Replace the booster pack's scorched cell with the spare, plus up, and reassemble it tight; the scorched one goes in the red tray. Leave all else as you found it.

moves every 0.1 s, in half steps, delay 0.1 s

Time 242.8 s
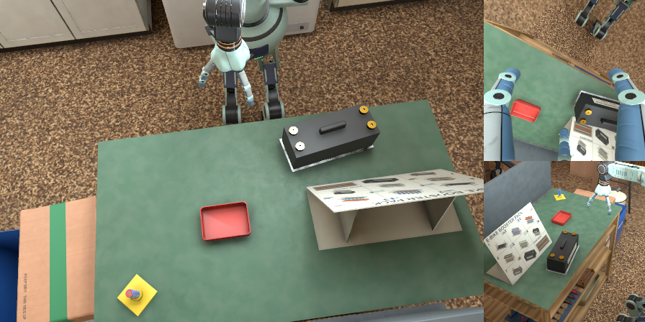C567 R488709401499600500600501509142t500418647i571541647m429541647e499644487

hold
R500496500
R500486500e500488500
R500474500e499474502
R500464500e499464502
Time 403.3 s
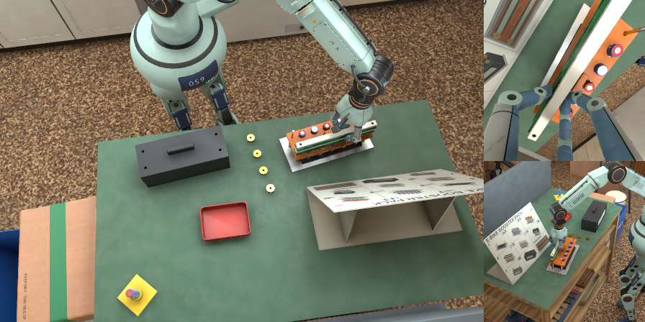C567 R568744380494600498469500595011t500471645i504504645m495504645e509639422

hold
hold
R500504500
R500510500
R500512500
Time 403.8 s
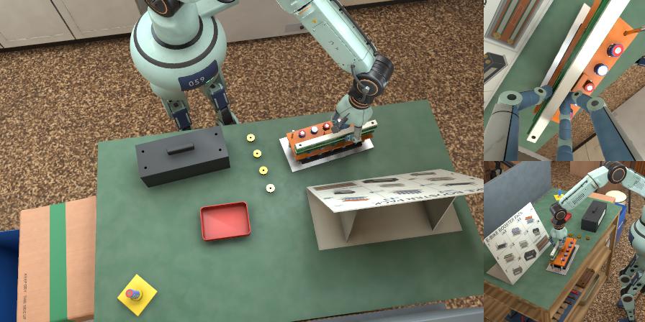C567 R568744380494600498469500595011t500471645i504504645m495504645e509639422

R500512500t500532484i467479465m533480466
Rt500512496i486492491m514492491
Rt500499500i501500500m499500500
Rt500497500i502501500m498501500
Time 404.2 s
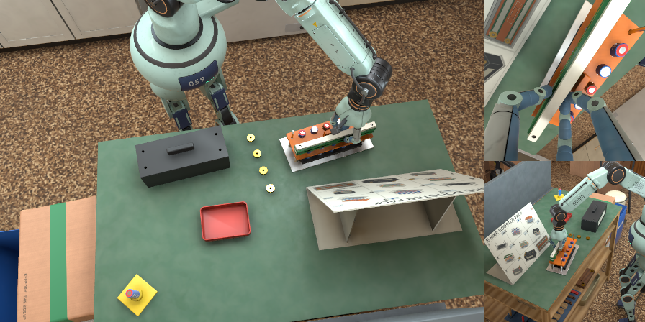C567 R568746380494600498469500595013t500470646i505505646m495505645e509640422

Rt500495500i504502500m496502500
Rt500487501i520510500m481510501
Rt500486501i521511500m479511501
Rt500494501i523511500m482509501
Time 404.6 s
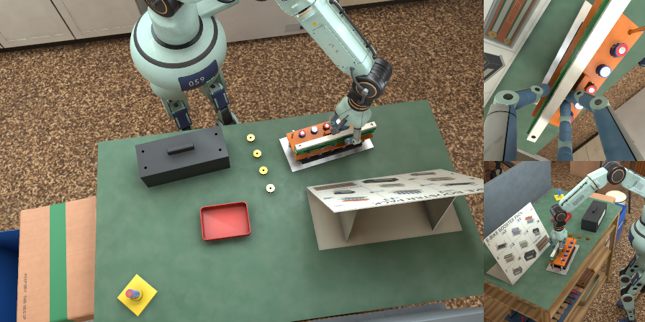C567 R568746380494600498469500595025t500464646i509507646m489508646e509640422

Rt500503500i518509500m491504500
R500500500500502500500t500509500i510505500
Rt500510500
Ri502501501
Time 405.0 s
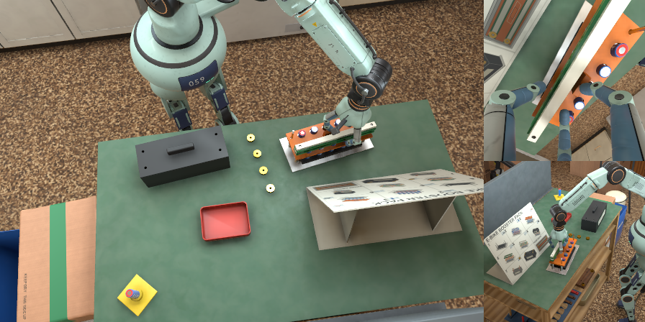C567 R568746380494600498469500595057t500460647i532518645m472516646e509640422

Ri500500501
Ri499499501
Ri498499501
R500502500i498498501
Ri497498501
Ri496498501
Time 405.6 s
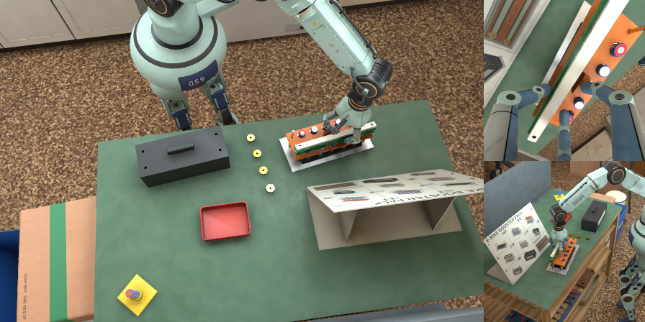C567 R568746380494600498470500595052t500467647i532518647m472516646e509640422

Ri496497500
Ri495497500
hold
Ri495497500
Ri495497499
hold
Ri496498499
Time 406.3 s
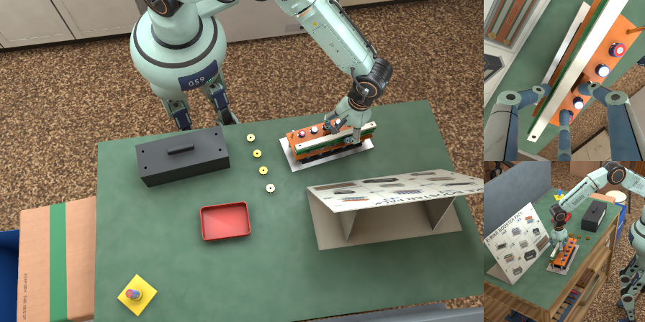C567 R568746380494600498470500595049t500467647i528516647m472516646e509640422

R503500500
R502488501
R500472500500504500500i500501500
R498458499500526497500i502501500
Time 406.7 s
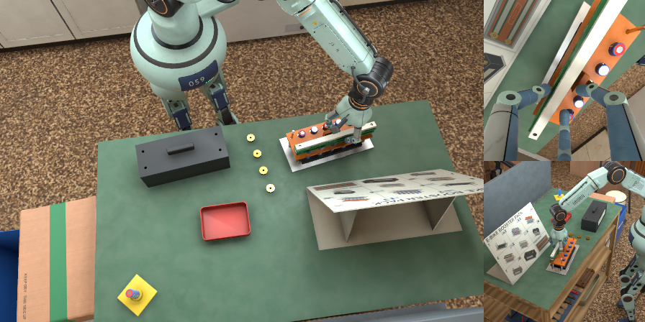C567 R568743381494600498471500596047t500467647i525515646m472516646e509639423

R496452502498554496500
R479464514498576496500i502501500
R464482528499588494500
R456494532499590494500
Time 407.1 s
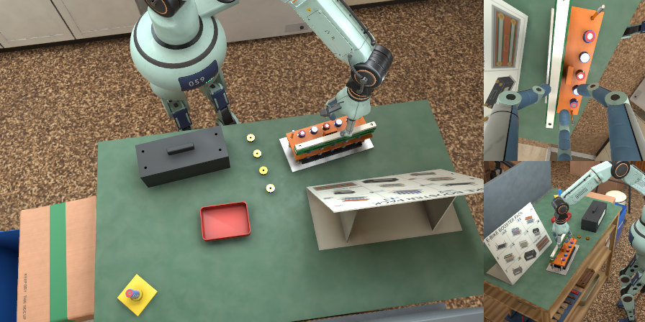C567 R565736383497600499515502599049t500467647i527516646m472516646e505633424

R457500531501582496500t500505500i495497500m505497500
R474508518502558497500i492495500m508495500
R490512507501534498500t500505500i496498500m504498500
R499510502500518500500t500505500i496498500m504498500
